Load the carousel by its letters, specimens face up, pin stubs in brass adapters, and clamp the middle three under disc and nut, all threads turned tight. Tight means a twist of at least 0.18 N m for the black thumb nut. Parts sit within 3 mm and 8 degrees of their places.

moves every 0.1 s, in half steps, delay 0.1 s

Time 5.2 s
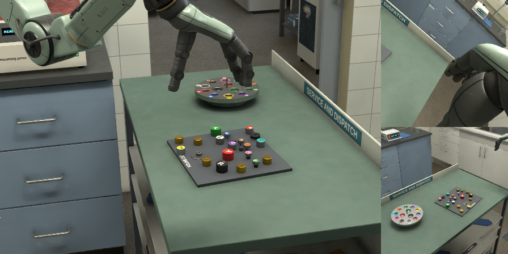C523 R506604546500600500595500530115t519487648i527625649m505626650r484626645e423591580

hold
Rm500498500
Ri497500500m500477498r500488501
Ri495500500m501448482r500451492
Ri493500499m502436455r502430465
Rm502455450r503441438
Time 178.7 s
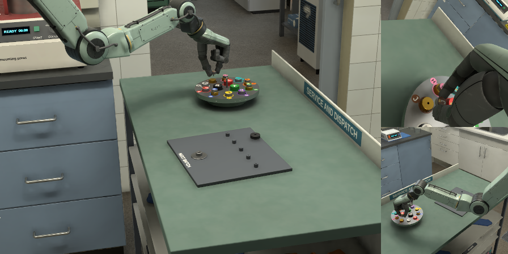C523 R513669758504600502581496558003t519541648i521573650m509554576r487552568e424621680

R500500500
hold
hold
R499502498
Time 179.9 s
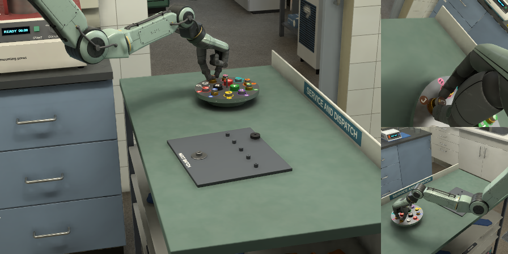C523 R512674758504600503581495558003t519541648i521573650m509554576r487552568e423622679

hold
Rt501508498i501492498
Rt500503499i500497499
Rt500499500i500501500
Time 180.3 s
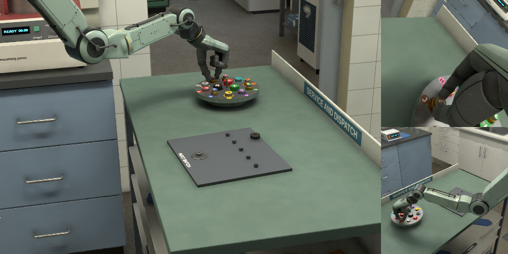C523 R513674758504600503581495558004t519541648i521573650m509554576r487552568e423622679

hold
Rt500499500i500501500
Rt500499500
Rt500497500i499503500
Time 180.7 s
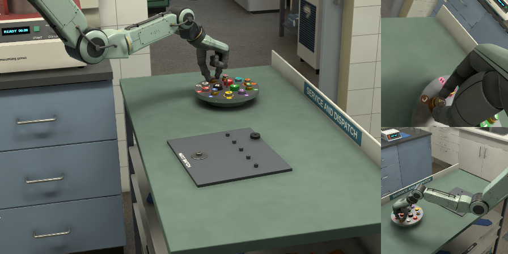C523 R513674758504600503581495558006t519539648i521575650m509554576r487552568e423622679

Rt500496500
Ri500502500
Rt500497500m500499503r500499503
R499496498m500499505r500499506
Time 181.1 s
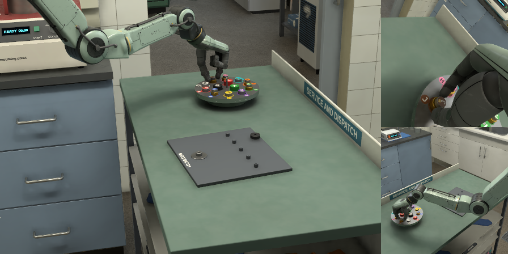C523 R513674758504600503581495558011t519536648i521577650m509554576r487552568e423622679

R499476498m499500507r500499506
R499456491i500501500m499500506r500499506
R495462453m500500503r500498505
R491482410500502500500m500500503r500498505
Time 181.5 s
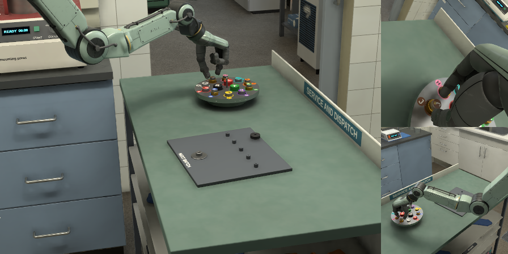C523 R512669757504600503581495558012t519534648i521578650m508553583r487550575e423622679

R490492390501506502500m500500503
R489496388499508503500
R489500388498510501500m500500503
R490500390498512501500m500500503
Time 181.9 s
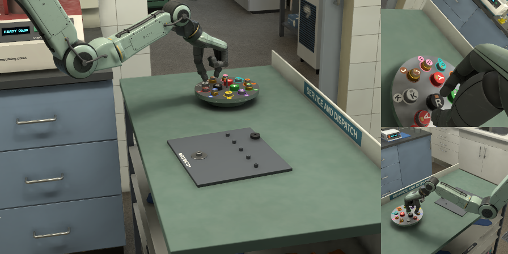C523 R510666736504600503583495555012t519534648i521579650m508553586r487548579e416629666

R490500390497512502500
R490502387497510502500m500500502
R490502387498510501500
R489500388498512501500
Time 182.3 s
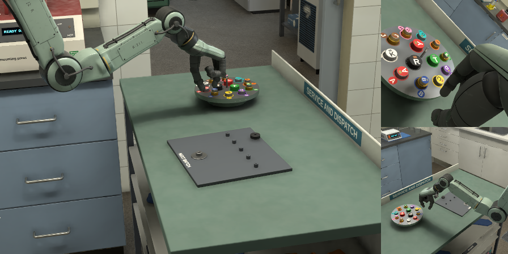C523 R508666711504600502588496548012t519534648i521579650m508553589r487548580e407634656

R489500388499512503500
R490502390498510501500
R490502390498510501500
R489502388497512502500
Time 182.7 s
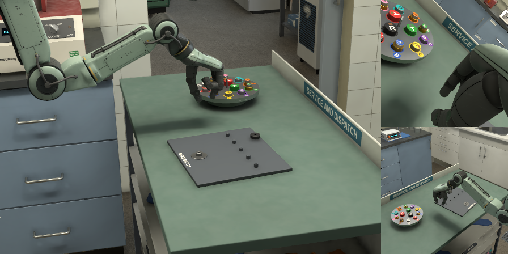C523 R505666684503600502592496540012t519534648i521579650m508553590r487548580e397636647

R489502388497512502500
R490502390498512501500
R490504390498510501500
R491506391498510501500
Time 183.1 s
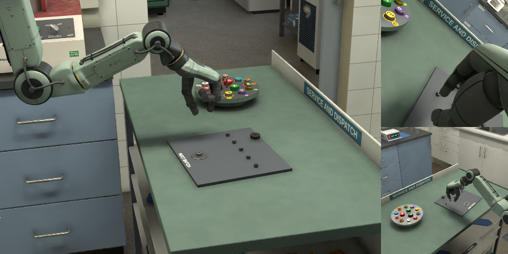C523 R503666659503600502595497532012t519534648i521579650m508553590r487548580e392637643

R489510392498512501500
R488514398497510502500
R493528431497506502500
R498538468
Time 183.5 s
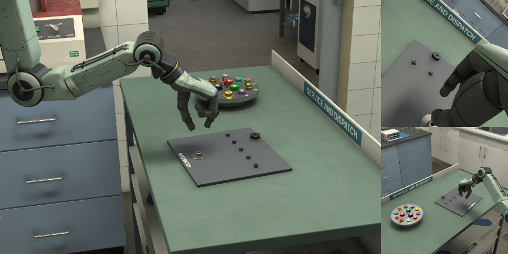C523 R500669636502600501597498525012t519534648i521579650m508553590r487548580e391637641

R498528489
hold
R500500500
hold
